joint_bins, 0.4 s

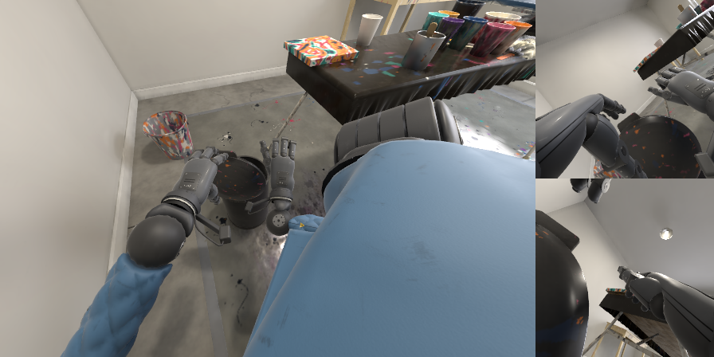R joints -10 12 -4 127 -103 -84 97, 402 -465 576, 32 -90 -30, 5 -31 95, 0, tips 67 95 79, 27 81 104, 6 85 111, -16 79 105. L joints 75 -4 -75 102 21 -45 27, 498 -277 622, 18 -53 -83, -26 78 -56, 96, tips 17 13 122, 29 -106 123, 6 -107 125, -18 -107 121. Torso joints 7. Camera 271 -70 985, 24 -56 -79, -92 -39 0

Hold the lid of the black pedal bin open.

128 128 128 128 128 128 128 111 123 74 159 129 146 143 128 138 137 127 139 137 128 128 128 128 128 128 128 255 128 128 128 128 128 128 128 128 128 128 128 128 128
